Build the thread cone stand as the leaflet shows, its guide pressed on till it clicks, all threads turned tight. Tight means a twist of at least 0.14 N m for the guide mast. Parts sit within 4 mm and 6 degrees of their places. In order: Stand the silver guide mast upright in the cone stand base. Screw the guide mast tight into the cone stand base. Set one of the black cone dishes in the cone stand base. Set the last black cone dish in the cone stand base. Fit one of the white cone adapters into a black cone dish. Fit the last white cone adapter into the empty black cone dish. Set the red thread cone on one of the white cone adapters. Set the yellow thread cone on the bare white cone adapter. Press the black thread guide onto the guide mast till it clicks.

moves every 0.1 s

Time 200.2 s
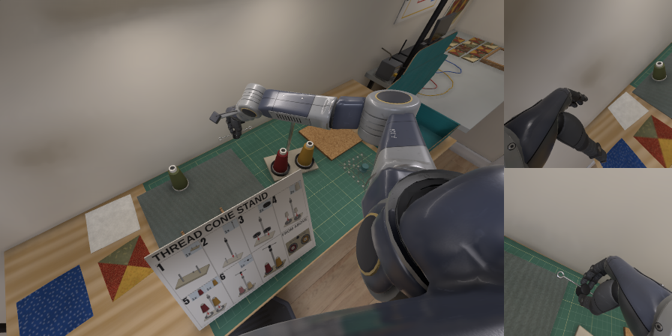C555 R485635392500600501456500590015t515529624i524560626m506558625r490542556l478542551e567570334 L371589291500600500539500408096t515512623i521394624m504394625r487393622l472396602e379585204 E477554

R537463504499503500500e527480492
R538464505500503500500e527479490
R539464505500503500500
R540465505499503500500
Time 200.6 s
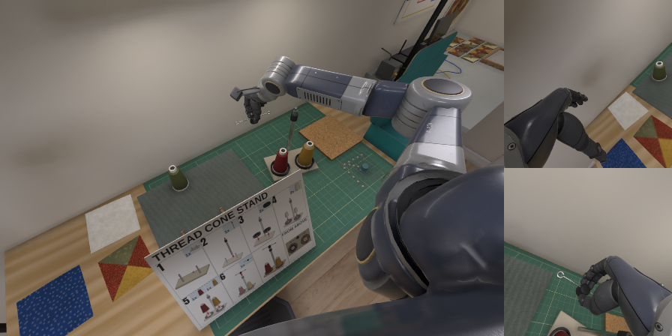C555 R501619394500600500460500592015t515529624i524560626m506558625r490543556l478542551e580561330 L371589291500600500539500408096t515512623i521394624m504394625r487393622l472396602e379585204 E477554

R541468505499503500500
R542472505500503500500e522487485
R544478505500503500500e522490484
R544485505e519496485
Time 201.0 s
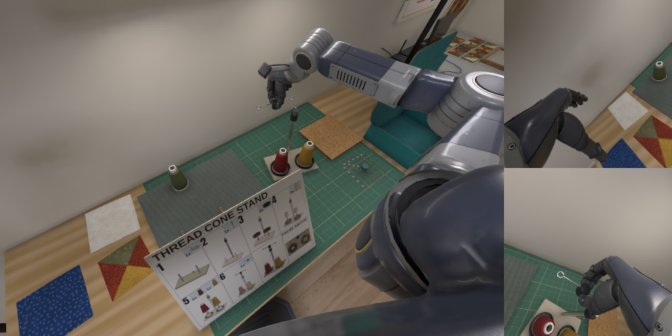C555 R519607397500600500464500593015t515529624i524560626m506558625r490542556l478542551e590556322 L371589291500600500539500408096t515512623i521394624m504394625r487393622l472396602e379585204 E477554

R539493505500502500500e516500486
R533500504500502500500e512501489
R523505502i497490496e506504494
R514506501
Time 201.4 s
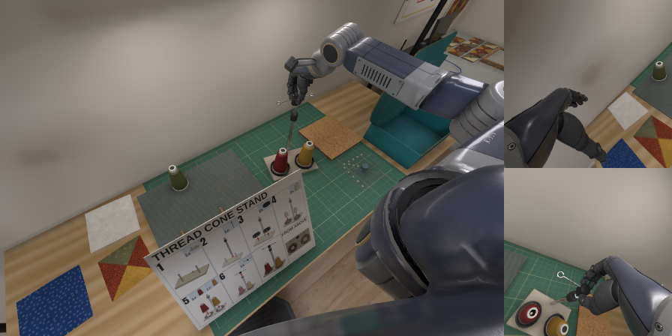C555 R533606399500600500467500594015t515529624i524560626m506558625r490543556l478542551e596556317 L370589291500600500539500408096t515512623i521394624m504394625r487393622l472396602e379585204 E477554

R506504500
hold
hold
hold
hold
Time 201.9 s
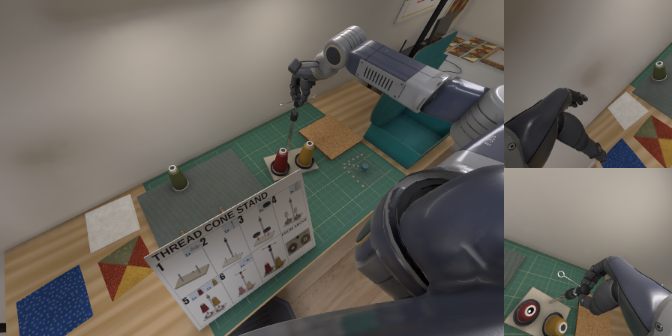C555 R535607400500600500466500594015t515528624i523560626m506558625r490542556l478542551e597557316 L370589291500600500539500408096t515512623i521394624m504394625r487393622l472396602e379585204 E477554

hold
R499498499
hold
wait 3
R500501499500501500500t501514496m501496499
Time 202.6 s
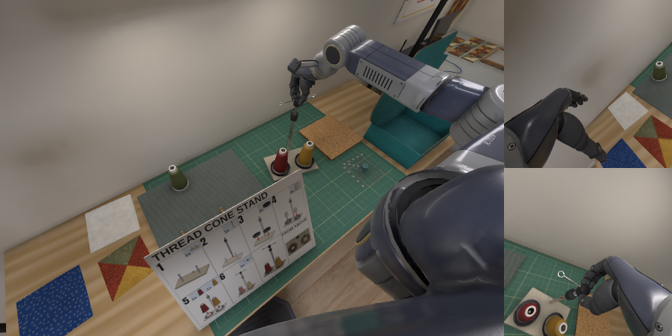C555 R535607400500600500467500594015t515528624i523560626m506558625r490543556l478542551e597557316 L371589291500600500539500408096t515512623i521394624m504394625r487393622l472396602e379585204 E477554

R499502499
R499503499
R500504499
R500504499
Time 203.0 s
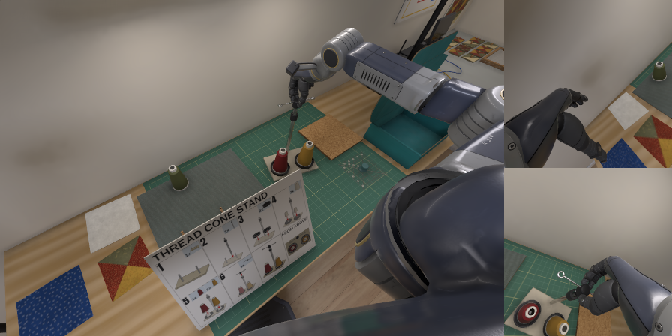C555 R534609400500600500467500594015t515528624i523560626m507558625r490543556l478542551e596558317 L371589291500600500539500408096t515512623i521394624m504394625r487393622l472396602e379585204 E477554

R500504499
R501504499
R501504498
R501504498
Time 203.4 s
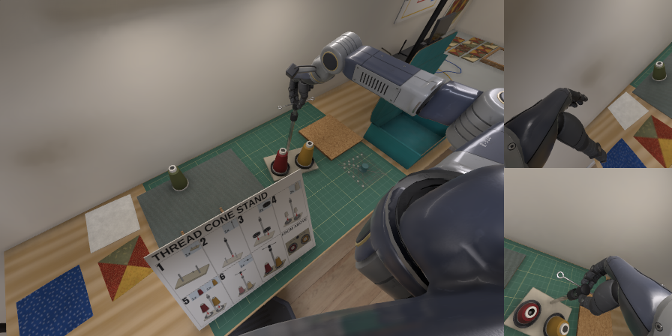C555 R534611400500600500467500594015t515528624i523560625m507558625r490543556l478542551e596559317 L370589291500600500539500408096t515512623i521394624m504394625r487393622l472396602e379585204 E477554

R500505498
R500505499
R500504499
R500503498
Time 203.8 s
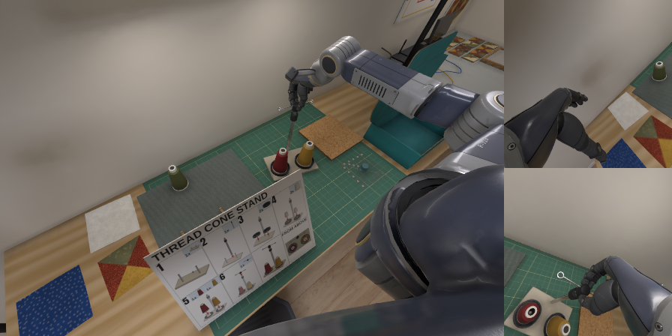C555 R534613400500600500467500594016t515528624i523559625m507558625r490543556l478542551e596560317 L370589291500600500539500408096t515512623i521394624m504394625r487393622l472396602e379585204 E477554

R500502498
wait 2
R500503499t503522493i498488496m499492497l500500501
Rt505533486i497482492m499487493
R500505498t505535485
R500507498i497481492
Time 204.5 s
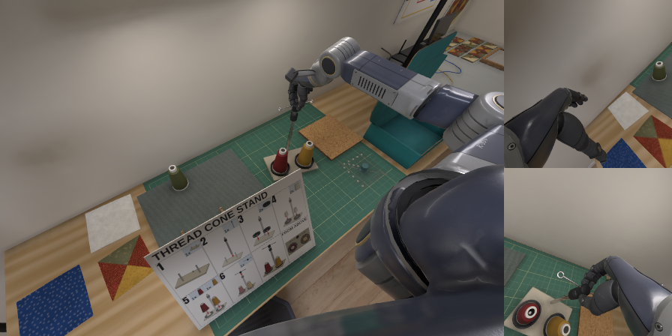C555 R534613400500600500467500594014t515529624i523559625m507557625r490543556l478542551e596560317 L370589291500600500539500408096t515512623i521394624m504394625r487393622l472396602e379585205 E477554

R500509498l501500500
R500511499
R500513499
R500515498t504534486i497482493m498485493
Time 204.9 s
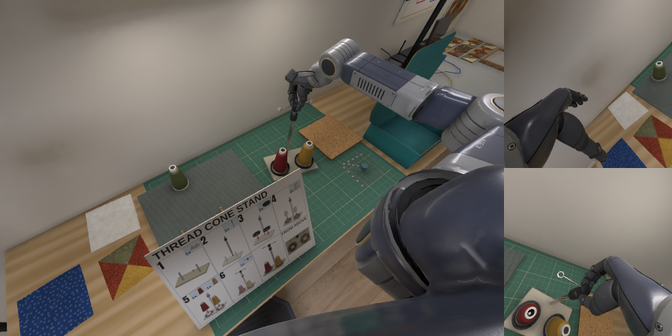C555 R534613401500600501467499595014t514529624i523559625m507558624r490543556l478542551e596561318 L370589291500600500539500408096t515512623i521394624m504394625r487393622l472396602e379585206 E477554

R500517499
R500518499e498502502
R501520499e498503502
R501502502500500500500e499503501
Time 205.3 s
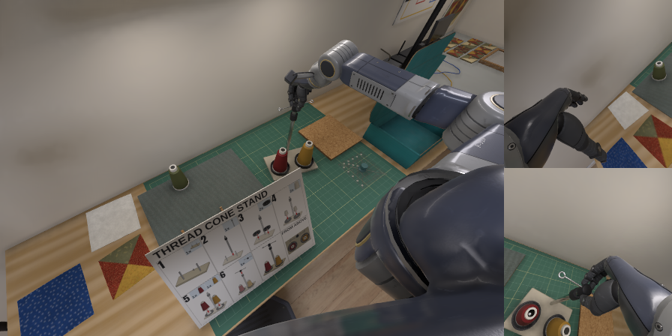C555 R534613402500600502467498594014t513529624i522559625m504557624r490543556l478542551e596560319 L370589291500600500539500408096t515512623i521394624m504394625r487393622l472396602e379585206 E477554

hold
hold
R501503500
hold
